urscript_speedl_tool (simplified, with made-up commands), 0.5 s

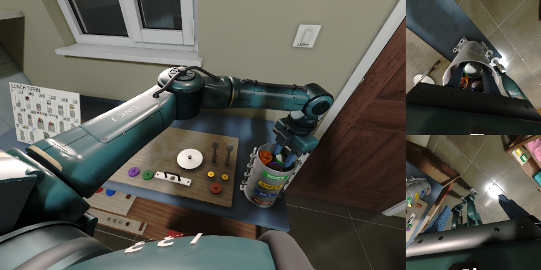R 448 233 0, -1 100 0, 62 1 -78, 110. L 253 404 329, 0 100 0, 31 0 -95, 41. Base. Head 23 43. Camera 612, 0 68 73, 100 0 0

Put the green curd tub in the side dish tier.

right: speedl(in_tool([0.000, 0.000, 0.000, 0.00, 0.00, 0.00]), a=5)
right: rq_move(0)
left: speedl(in_tool([0.000, 0.001, 0.007, 0.00, 0.00, 0.00]), a=5)
left: rq_move(183)
set_base([0.000, 0.000, 0.000])
set_head([0.00, 0.00])
